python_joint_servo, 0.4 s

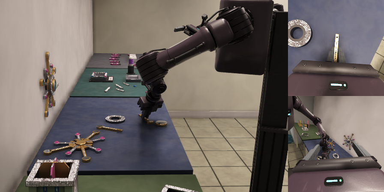R joints 79 129 -95 122 -2 72 -131, 330 -345 398, 40 91 -7, 85 -35 39, 110. L joints 60 15 -97 89 -39 -38 -83, 460 -104 19, 37 -35 -86, -69 -72 0, 10. Torso joints 804. Base. Camera 36 1344 539, 28 -92 -27, -96 -29 3
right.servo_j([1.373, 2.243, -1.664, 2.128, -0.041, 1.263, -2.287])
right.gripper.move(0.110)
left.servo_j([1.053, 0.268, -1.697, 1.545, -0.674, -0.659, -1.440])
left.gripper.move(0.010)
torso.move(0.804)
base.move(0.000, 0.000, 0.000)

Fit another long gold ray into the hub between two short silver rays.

left.servo_j([1.073, 0.286, -1.663, 1.592, -0.738, -0.669, -1.401])
left.gripper.move(0.000)
